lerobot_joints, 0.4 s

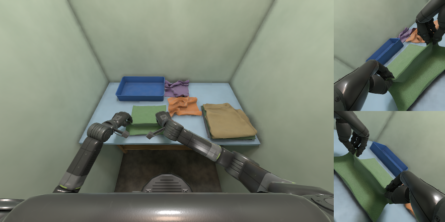R joints 27 16 -61 106 -6 -65 47, 433 45 79, 26 11 -96, 89 36 28, 0, tips 15 42 125, 23 52 126, 4 52 124, -12 47 122, -28 49 109. L joints -5 28 -8 118 22 -53 7, 432 233 79, 27 -7 -96, -93 23 -28, 0, tips 14 -48 121, 23 -55 126, 3 -55 125, -13 -48 122, -28 -50 109. Torso joints 381. Base. Head 0 52. Camera 66 1 666, 62 0 -79, 0 -100 0
{"right_j1.pos": 26.7, "right_j2.pos": 15.7, "right_j3.pos": -60.9, "right_j4.pos": 106.0, "right_j5.pos": -5.6, "right_j6.pos": -65.1, "right_j7.pos": 47.5, "right_grip.pos": 0, "right_thumb_x.pos": 15.4, "right_thumb_y.pos": 42.0, "right_thumb_z.pos": 124.7, "right_index_x.pos": 22.6, "right_index_y.pos": 52.2, "right_index_z.pos": 126.3, "right_middle_x.pos": 4.2, "right_middle_y.pos": 52.2, "right_middle_z.pos": 124.4, "right_ring_x.pos": -12.5, "right_ring_y.pos": 46.9, "right_ring_z.pos": 121.7, "right_little_x.pos": -27.9, "right_little_y.pos": 49.4, "right_little_z.pos": 108.8, "left_j1.pos": -5.0, "left_j2.pos": 28.1, "left_j3.pos": -7.7, "left_j4.pos": 117.8, "left_j5.pos": 22.3, "left_j6.pos": -53.1, "left_j7.pos": 7.1, "left_grip.pos": 0, "left_thumb_x.pos": 14.4, "left_thumb_y.pos": -47.6, "left_thumb_z.pos": 121.1, "left_index_x.pos": 23.4, "left_index_y.pos": -55.2, "left_index_z.pos": 126.3, "left_middle_x.pos": 2.9, "left_middle_y.pos": -54.9, "left_middle_z.pos": 125.0, "left_ring_x.pos": -12.6, "left_ring_y.pos": -47.7, "left_ring_z.pos": 121.9, "left_little_x.pos": -27.7, "left_little_y.pos": -50.5, "left_little_z.pos": 109.4, "t1.pos": 380.5, "forward.pos": 0.0, "left.pos": 0.0, "turn_left.pos": 0.0, "pan.pos": 0.0, "tilt.pos": 51.9}

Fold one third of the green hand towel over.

{"right_j1.pos": 30.7, "right_j2.pos": 12.8, "right_j3.pos": -60.7, "right_j4.pos": 94.8, "right_j5.pos": 2.1, "right_j6.pos": -63.2, "right_j7.pos": 44.2, "right_grip.pos": 0, "right_thumb_x.pos": 19.3, "right_thumb_y.pos": 76.5, "right_thumb_z.pos": 106.5, "right_index_x.pos": 18.5, "right_index_y.pos": 30.1, "right_index_z.pos": 116.2, "right_middle_x.pos": 4.7, "right_middle_y.pos": 44.3, "right_middle_z.pos": 120.5, "right_ring_x.pos": -12.5, "right_ring_y.pos": 47.7, "right_ring_z.pos": 121.8, "right_little_x.pos": -27.9, "right_little_y.pos": 49.3, "right_little_z.pos": 108.8, "left_j1.pos": 2.8, "left_j2.pos": 26.7, "left_j3.pos": -12.0, "left_j4.pos": 107.4, "left_j5.pos": 23.4, "left_j6.pos": -56.7, "left_j7.pos": 5.5, "left_grip.pos": 0, "left_thumb_x.pos": 19.2, "left_thumb_y.pos": -70.3, "left_thumb_z.pos": 108.5, "left_index_x.pos": 19.7, "left_index_y.pos": -35.4, "left_index_z.pos": 117.2, "left_middle_x.pos": 4.5, "left_middle_y.pos": -46.6, "left_middle_z.pos": 120.6, "left_ring_x.pos": -12.6, "left_ring_y.pos": -48.1, "left_ring_z.pos": 121.9, "left_little_x.pos": -27.8, "left_little_y.pos": -50.9, "left_little_z.pos": 109.4, "t1.pos": 379.9, "forward.pos": 0.0, "left.pos": 0.1, "turn_left.pos": 0.0, "pan.pos": 0.0, "tilt.pos": 51.9}
